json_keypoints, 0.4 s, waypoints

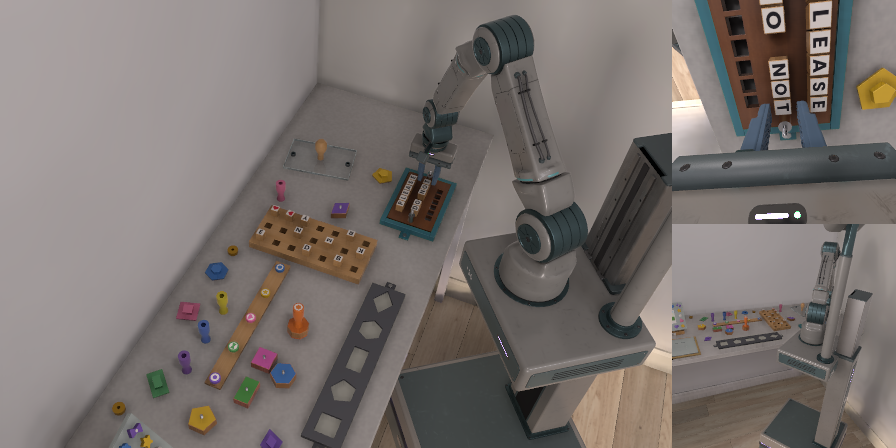R 146 -419 54, 0 0 -100, 80 -59 0, 28. Base. Camera 771 822 1413, -19 -63 -75, -97 24 5
{"arm": {"points": [145.9, -418.6, 173.6, 126.6, -404.7, 53.6, 164.9, -433.0, 53.6]}, "base": [0.0, 0.0, 0.000]}

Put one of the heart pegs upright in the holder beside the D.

{"arm": {"points": [212.2, -411.1, 211.0, 192.4, -396.5, 91.2, 230.2, -425.3, 90.8]}, "base": [0.1, 0.0, 0.000]}
